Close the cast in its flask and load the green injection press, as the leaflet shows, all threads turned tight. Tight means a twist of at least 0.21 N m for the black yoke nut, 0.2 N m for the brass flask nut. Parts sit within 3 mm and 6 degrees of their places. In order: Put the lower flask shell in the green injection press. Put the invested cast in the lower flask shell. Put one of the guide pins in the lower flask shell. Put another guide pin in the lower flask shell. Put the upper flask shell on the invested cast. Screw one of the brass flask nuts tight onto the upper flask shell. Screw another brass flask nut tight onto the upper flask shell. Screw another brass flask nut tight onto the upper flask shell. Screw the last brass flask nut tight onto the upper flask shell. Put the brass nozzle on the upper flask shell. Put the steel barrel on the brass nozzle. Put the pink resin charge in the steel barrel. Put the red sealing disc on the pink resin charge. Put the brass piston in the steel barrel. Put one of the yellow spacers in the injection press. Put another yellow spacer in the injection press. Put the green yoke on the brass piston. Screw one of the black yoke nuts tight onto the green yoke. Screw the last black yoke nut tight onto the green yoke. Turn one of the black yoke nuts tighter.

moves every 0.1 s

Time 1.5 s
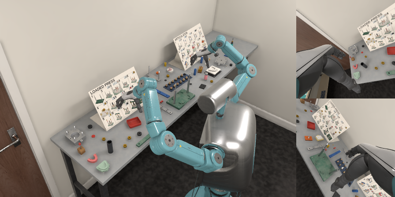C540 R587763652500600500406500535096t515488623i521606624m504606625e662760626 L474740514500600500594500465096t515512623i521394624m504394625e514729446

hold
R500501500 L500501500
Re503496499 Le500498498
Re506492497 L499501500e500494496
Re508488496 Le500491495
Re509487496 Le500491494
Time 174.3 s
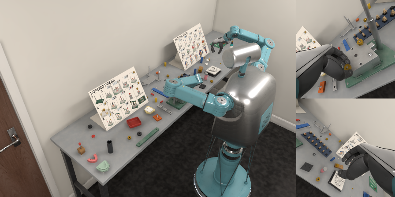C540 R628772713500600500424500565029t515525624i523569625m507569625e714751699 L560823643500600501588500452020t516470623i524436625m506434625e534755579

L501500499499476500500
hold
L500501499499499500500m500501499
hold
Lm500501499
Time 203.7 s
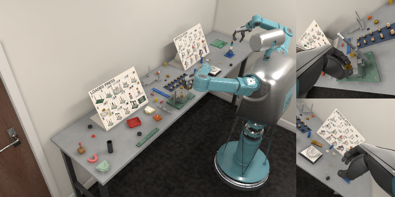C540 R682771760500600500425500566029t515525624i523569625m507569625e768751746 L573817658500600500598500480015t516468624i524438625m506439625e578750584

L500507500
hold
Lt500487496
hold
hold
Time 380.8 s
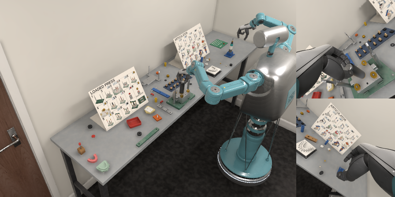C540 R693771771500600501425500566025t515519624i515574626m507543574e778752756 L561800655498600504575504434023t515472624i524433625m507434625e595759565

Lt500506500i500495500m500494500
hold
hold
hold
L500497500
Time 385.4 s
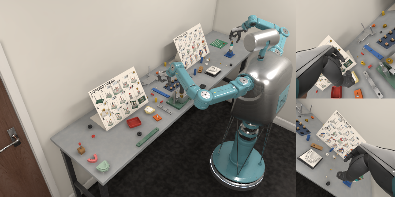C540 R671771758500600501425499566025t515519624i515574626m507543574e757752744 L523788629500600500575500434021t517478606i517428608m506457574e574757551

B518554500
B519558500
B520561500
B521564500
B522566499
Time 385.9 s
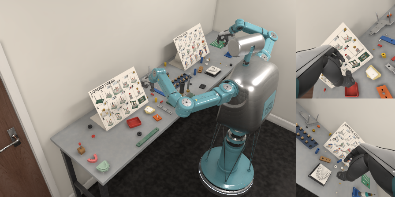C540 R642771741500600501425499566025t515519624i515574626m507543574e727752726 L493788612500600500575500434021t517478606i517428608m506457574e545757534

B522567499
B522567500
L500500500 B522568500
B522567500
B522566500
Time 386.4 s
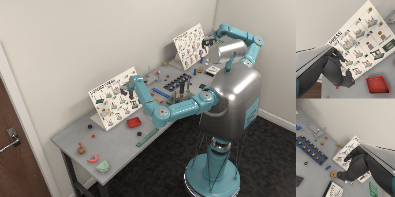C540 R608771721500600501425500566025t515519624i515574626m507543574e694752707 L459788592500600500575500434021t517478606i517428608m506457574e511757514

B521564500
B520561500
B519558500
B518555500
B516551500
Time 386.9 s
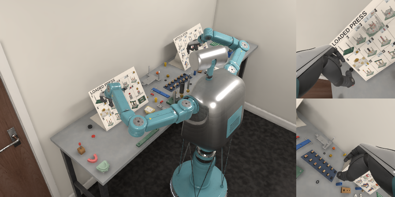C540 R577771704500600501425500566025t515519624i515574626m507543574e663752689 L428788575500600500575500434021t517478606i517428608m506457574e480757496

B515546500
B514541500
B512535500
B509529500
B507523500
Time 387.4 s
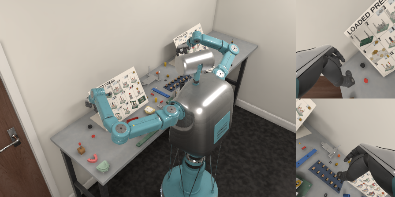C540 R558771692500600501425500566025t515519624i515574626m507543574e644752678 L409789563500600500575500434021t517478606i517428608m506457574e461757485

B506517500
B504510500
B501504500
hold
hold
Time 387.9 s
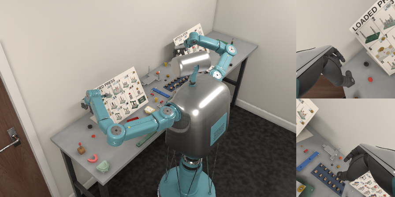C540 R553771689500600501425500566025t515519624i515574626m507543574e639752675 L404788561500600500575500434021t517478606i517428608m506457574e456757482

hold
hold
hold
hold
L500511499
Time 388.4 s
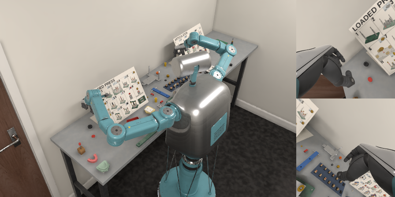C540 R554771689500600501425499566025t515519624i515574626m507543574e639752675 L404788561500600500575500434021t517478606i517428608m506457574e456757482

L500524499
L500537498
L500546497
L500551497
L500551498
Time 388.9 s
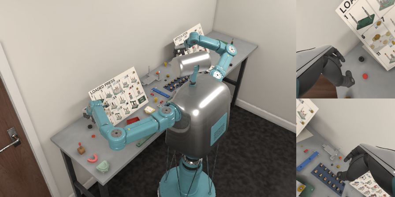C540 R553771689500600501425500566025t515519624i515574626m507543574e639752675 L404810559500600500575500434021t517478606i517428608m506457574e458761480

L500551498
L500550499
L500547499
L500541499
L500530499
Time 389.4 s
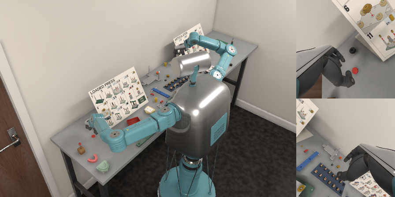C540 R553771689500600501425500566025t515519624i515574626m507543574e639752675 L404835559500600500575500434021t517478606i517428608m506457574e457767481

L500519500e497501505
L499509500e498499503
hold
L501501500
hold
